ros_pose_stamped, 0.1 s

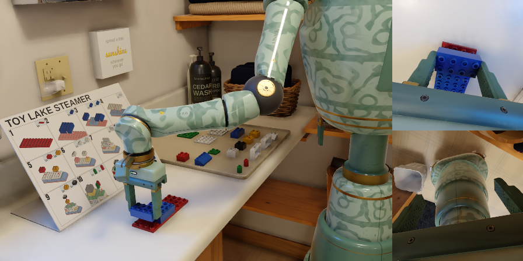R 250 -35 14, 0 0 -100, 0 -100 0, 110. L -144 637 49, 0 0 -100, 60 80 0, 62. Base. Camera -943 589 522, 94 -10 -34, -12 -99 -5
right_pose: {position: {x: 0.2504, y: -0.0352, z: 0.0145}, orientation: {x: 1.000, y: 0.000, z: 0.000, w: 0.000}}
right_gripper: {position: 0.1100}
left_pose: {position: {x: -0.1441, y: 0.6365, z: 0.0491}, orientation: {x: -0.314, y: -0.950, z: 0.000, w: 0.000}}
left_gripper: {position: 0.0624}
base: {forward: 0.0000, left: 0.0000, turn_left: 0.000}

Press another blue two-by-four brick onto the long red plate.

right_pose: {position: {x: 0.2503, y: -0.0351, z: 0.0145}, orientation: {x: 1.000, y: 0.000, z: 0.000, w: 0.000}}
left_pose: {position: {x: -0.1434, y: 0.6365, z: 0.0459}, orientation: {x: -0.314, y: -0.949, z: 0.000, w: 0.000}}
left_gripper: {position: 0.0527}
base: {forward: 0.0001, left: -0.0001, turn_left: 0.000}
